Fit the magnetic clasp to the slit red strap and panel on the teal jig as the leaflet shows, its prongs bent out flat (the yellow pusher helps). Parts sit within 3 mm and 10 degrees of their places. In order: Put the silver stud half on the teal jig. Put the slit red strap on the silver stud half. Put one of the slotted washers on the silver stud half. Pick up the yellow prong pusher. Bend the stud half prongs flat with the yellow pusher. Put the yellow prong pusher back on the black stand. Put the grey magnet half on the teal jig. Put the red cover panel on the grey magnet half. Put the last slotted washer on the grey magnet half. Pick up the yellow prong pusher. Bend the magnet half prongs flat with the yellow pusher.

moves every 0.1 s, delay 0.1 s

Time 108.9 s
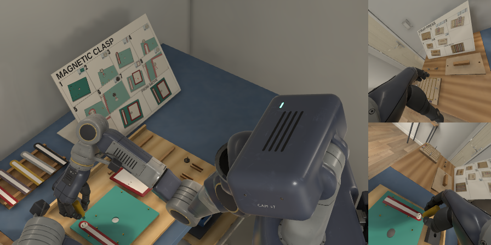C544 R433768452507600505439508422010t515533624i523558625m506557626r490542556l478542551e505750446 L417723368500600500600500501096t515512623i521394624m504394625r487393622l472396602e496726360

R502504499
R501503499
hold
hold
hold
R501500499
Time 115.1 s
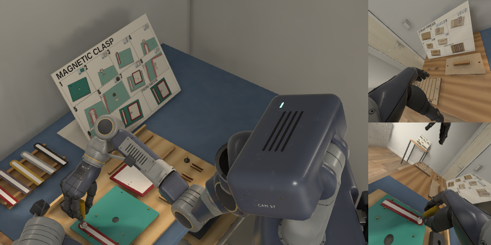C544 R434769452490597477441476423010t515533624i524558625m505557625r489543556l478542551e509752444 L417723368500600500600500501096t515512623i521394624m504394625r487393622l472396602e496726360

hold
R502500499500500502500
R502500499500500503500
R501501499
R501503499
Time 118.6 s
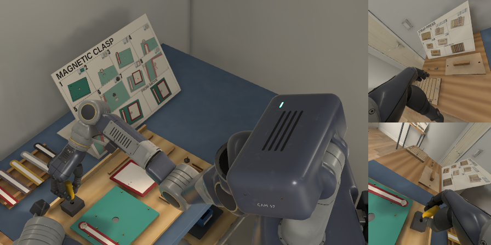C544 R424768469496600492431491428010t515533624i524558626m506557626r489543556l478542551e501743454 L417723368500600500600500501096t515512623i521394624m504394625r487393622l472396602e496726360

hold
hold
hold
R501501499
R501504500
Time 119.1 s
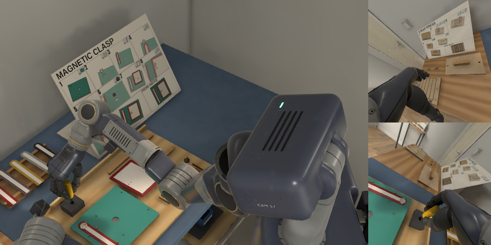C544 R423769469495600493431491428010t515533624i524558626m506557626r489543556l478542551e501742454 L417723368500600500600500501096t515512623i521394624m504394625r487393622l472396602e496726360

R502509499
R502511499
R501510499
R500508499t504521493i497487495
R501505499
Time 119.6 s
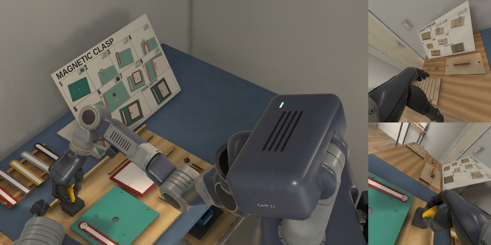C544 R423774470495600493431491428010t515533624i524558626m506557626r489543556l478542551e501744453 L417723368500600500600500501096t515512623i521394624m504394625r487393622l472396602e496726360

R501502499
R501500499
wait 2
Rt502516495i499490497m500493497
Rt501506499i500497499m500498499
Rt500499500i500501500m500501500
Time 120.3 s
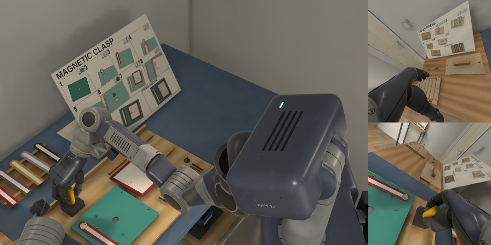C544 R423775470495600493431491428011t516532625i524558626m506557626r489543556l478542551e502744452 L417723368500600500600500501096t515512623i521394624m504394625r487393622l472396602e496726360

Rt500498500i499502500m500502500
Rt500497500i499503500m500503500
Rt500496500i499504500m500504500
Rt500490499i500512499m500513499r500498504l501498503
Rt500493500m500511500r500499503l500499503
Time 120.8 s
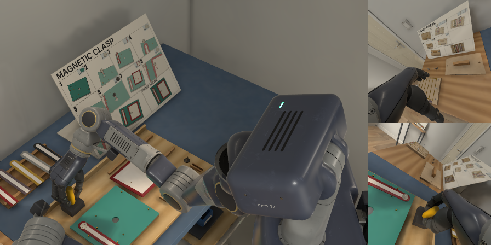C544 R423775470495600493431491428018t515528625i523562626m506561626r489543556l478542551e502744452 L417723368500600500600500501096t515512623i521394624m504394625r487393622l472396602e496726360

Rt500496500i500507500m500508500r500498507l501498506
Ri500502500r500500504l500500504
R501498499
R501492499r500500502l500500502
R501484499r500500502
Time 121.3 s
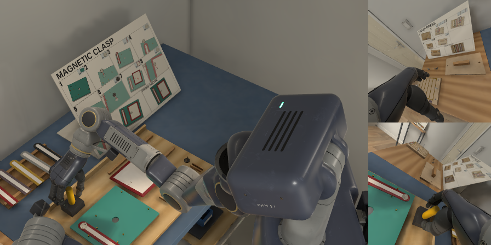C544 R423775470495600493431491428035t515522625i523571625m506571625r490541562l478540557e502744452 L417723368500600500600500501096t515512623i521394624m504394625r487393622l472396602e496726360

R501475499
R501469499r500500502l501500501
R501472499
R501479499
R501486499r500499501l500499501
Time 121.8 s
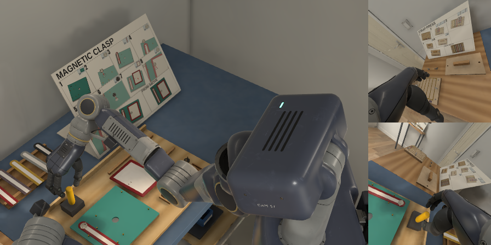C544 R423763470495600493431491428035t515522625i524571625m506571625r490541565l478540559e500741455 L417723368500600500600500501096t515512623i521394624m504394625r487393622l472396602e496726360

R501492499
R501496499
hold
Rl501500500
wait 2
Rt500497500i500505501m500496498
Rt499486501i497516502m499483487
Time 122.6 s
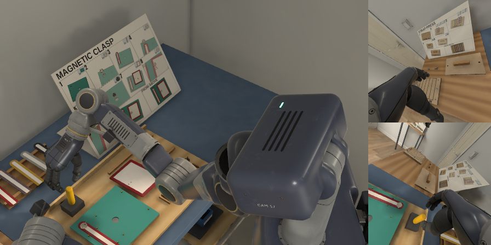C544 R423759470495600493431491428035t515522625i524571625m506571625r490540566l479539560e499740455 L417723368500600500600500501096t515512623i521394624m504394625r487393622l472396602e496726360

Rt500474501i496526501m499474469
Rt500473499i495528498m500477459
Rt501478497i494519496m501489467
Rt500489497m501498480
Rm500500491
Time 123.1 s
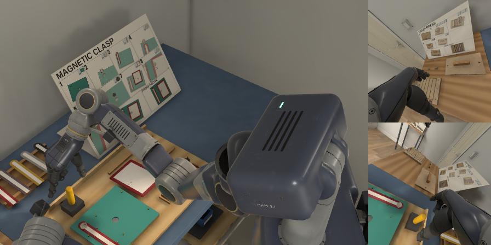C544 R423759470495600493431491428065t515493625i518602625m506543584r490540566l479539560e499740455 L417723368500600500600500501096t515512623i521394624m504394625r487393622l472396602e496726360

Rm500500495
R502499499t500508501i500496501
R506499502500501500500t500515501i500488502
R511499505t500515498
R518501509500502500500t500512494i500486496
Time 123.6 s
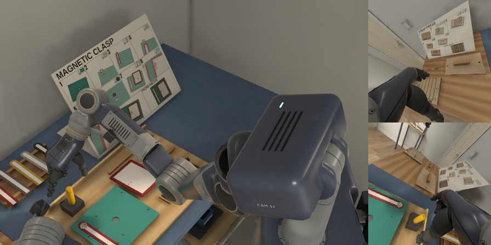C544 R424759470495600493431491429062t515495624i516601625m506543574r490540566l479539560e499740455 L417723368500600500600500501096t515512623i521394624m504394625r487393622l472396602e496726360

R525504512500503500500t500512486i499489491
R533507517501505500500t501511485i500487484
R538509520501506499500t501512488i501489486
R542510522501507499500t501512494i501490491
R544510523501508499500i502490497
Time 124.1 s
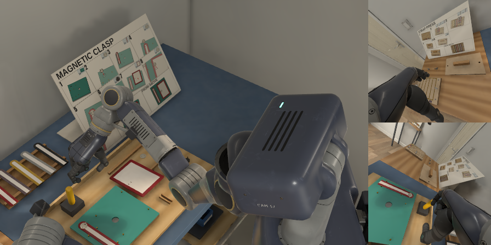C544 R439762479495600494425492434030t516516609i516579611m506543574r490540566l479539560e508745455 L417723368500600500600500501096t515512623i521394624m504394625r487393622l472396602e496726360

R545511524501509499500t501504499i501494499
R544511524501509499500i500495500
R544511524501509499500t500499500i500497500
R544511524501509499500
R545511524501508499500t500503500
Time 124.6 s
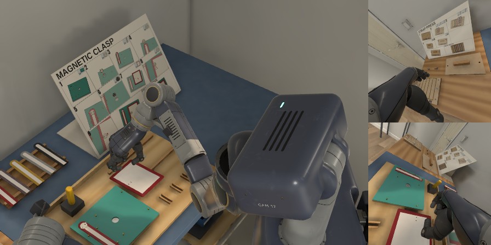C544 R462769493495600496415494447017t517524606i517569608m506543574r490540566l479539560e520751453 L417723368500600500600500501096t515512623i521394624m504394625r487393622l472396602e496726360

R545511524501508499500t500501500i500498499e519502502
R544511523501508499500t500505499i501494498m500500498r500500498l500501498e519500503
R542510522501508499500t500501500i500498500m500501500r501500500l500501500
R538509520501507499500t501504499i501496499m500500499r500500498l500500499
R534508518500506499500t500500501i499503501m500500501r500500501l500500501
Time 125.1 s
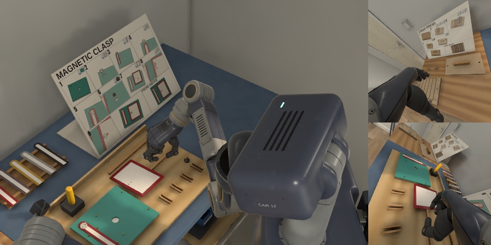C544 R488776508496600498407496463012t517527606i518564607m506544573r490540565l479540559e532752453 L417723368500600500600500501096t515512623i521394624m504394625r487393622l472396602e496726360

R529507515500504499500m500500501
R524506513501503500500i499503501l500500501
R517504509501503500500t500499500
R512503505
R507503503
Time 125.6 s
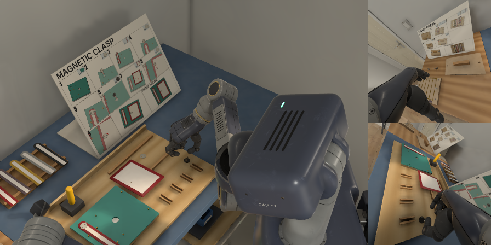C544 R501779515496600499405496469013t517527607i517567608m506544574r490540566l478539560e535750455 L417723368500600500600500501096t515512623i521394624m504394625r487393622l472396602e496726360

R503502501
hold
R501500499
R501499499
hold
R501500499
R501506499
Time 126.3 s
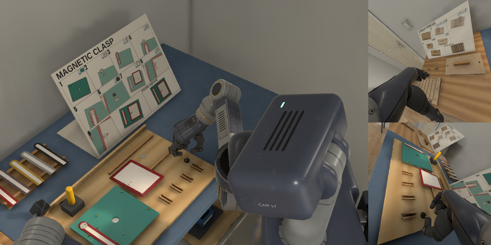C544 R502781516497600499405497470013t517527606i517567608m506544574r490540566l478539560e536750456 L417723368500600500600500501096t515512623i521394624m504394625r487393622l472396602e496726360

R501512499
R501514499
R501513499
R500509499
R500505499
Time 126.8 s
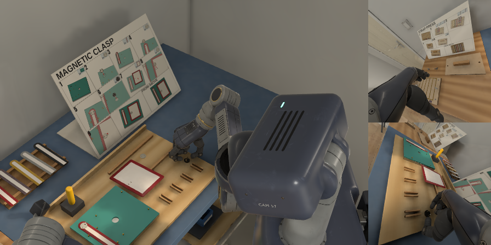C544 R502787516497600499405497470013t517527606i517567608m506544574r490540566l478539560e536751455 L417723368500600500600500501096t515512623i521394624m504394625r487393622l472396602e496726360

hold
hold
Rt501504500i501496500
Rt501505500i501495500
hold
Ri500495500
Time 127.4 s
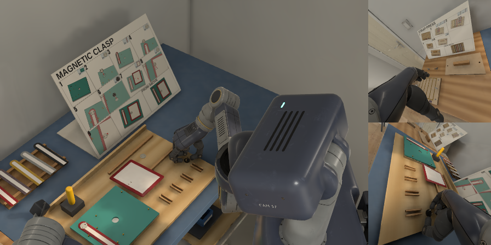C544 R502788516497600499405497470010t517529606i518564608m506544574r490540566l478539560e535751454 L417723368500600500600500501096t515512623i521394624m504394625r487393622l472396602e496726360

Ri500495500
Rt500502500i500495500
Rt500499500i500499500
Rt500501499i500498499m500500499r500500498l501500499
Rt500502498i500497498m500500497r500500497l501500497
Rt500504499
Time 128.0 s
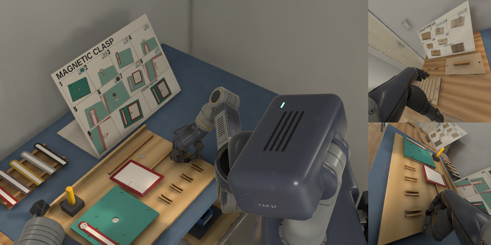C544 R502788516497600499405497470006t518531606i518560608m506544574r490540565l479539559e535751454 L417723368500600500600500501096t515512623i521394624m504394625r487393622l472396602e496726360

Ri500496499m500500497r500500497
Rm500500497r500500497l500500498
Rm500500497l500500498
R501499499i501496498m500500497r500500497l500500498
R500493498m500500497l500501498
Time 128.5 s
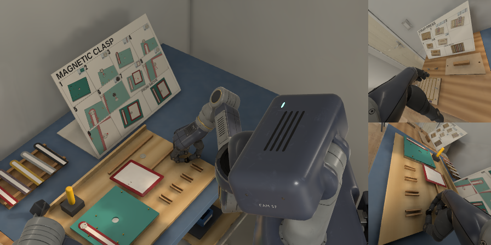C544 R502788516497600499405497470005t518532606i518560608m506544569r490540561l479539555e535751454 L417723368500600500600500501096t515512623i521394624m504394625r487393622l472396602e496726360

R498485496
R490481486500501500500t500501499i500497499m500501498r500501499l500501498
R481482474500502500500t500500499m500501500r500502500l500500499
R470488463500504500500m500500501l501500500
R463494456500504500500l501500501
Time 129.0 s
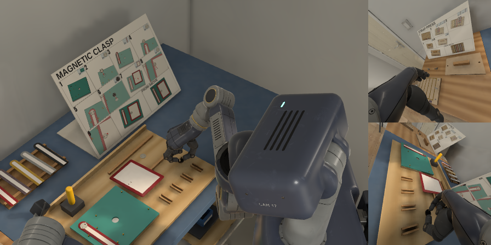C544 R494780506497600499404497473005t518532606i518559608m506544566r490541559l478540553e532755447 L417723368500600500600500501096t515512623i521394624m504394625r487393622l472396602e496726360

R461498452500504500500m500499502r500500501
R461498451500505500500
R461498451499505501500
R461498452499504501500
R462498453500504501500t500502500l500500501
